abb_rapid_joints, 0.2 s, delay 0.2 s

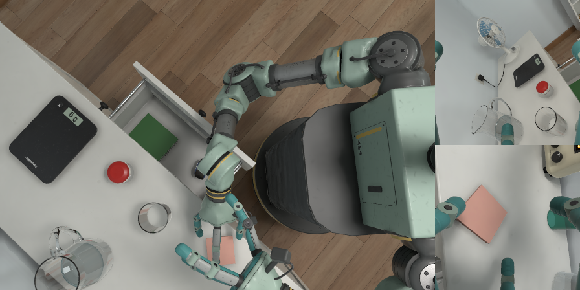R joints 55 9 -53 107 -137 84 -148, 450 164 322, 7 81 -59, 92 19 36, 102, tips 0 -59 146, 51 30 147, -51 30 147. L joints 79 52 -40 140 -141 73 -77, 471 106 607, 73 -67 -15, -68 -69 -26, 142, tips 0 82 147, 71 -41 147, -71 -41 147. Torso joints 278. Camera 430 21 1182, 1 -12 -99, -100 7 -1
T_ROB_R: MoveAbsJ [54.8,9.3,-53.0,107.1,-137.4,84.1,-148.4], vmax, fine, tool0;
T_ROB_R: g_MoveTo 101.7;
T_ROB_R: Set_thumb [0.0,-58.7,146.4];
T_ROB_R: Set_index [50.9,29.7,146.8];
T_ROB_R: Set_middle [-50.9,29.7,146.8];
T_ROB_L: MoveAbsJ [78.7,52.2,-39.9,140.2,-140.9,73.4,-76.9], vmax, fine, tool0;
T_ROB_L: g_MoveTo 142.1;
T_ROB_L: Set_thumb [0.0,82.0,146.6];
T_ROB_L: Set_index [71.1,-41.0,146.5];
T_ROB_L: Set_middle [-71.1,-41.0,146.5];
Set_torso [277.6];

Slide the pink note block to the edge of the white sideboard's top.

T_ROB_R: MoveAbsJ [57.1,5.5,-57.7,100.3,-134.0,79.4,-154.0], vmax, fine, tool0;
T_ROB_R: g_MoveTo 102.0;
T_ROB_R: Set_index [51.3,29.8,146.8];
T_ROB_R: Set_middle [-51.3,29.8,146.8];
T_ROB_L: MoveAbsJ [78.7,52.1,-40.0,140.2,-141.0,73.5,-76.9], vmax, fine, tool0;
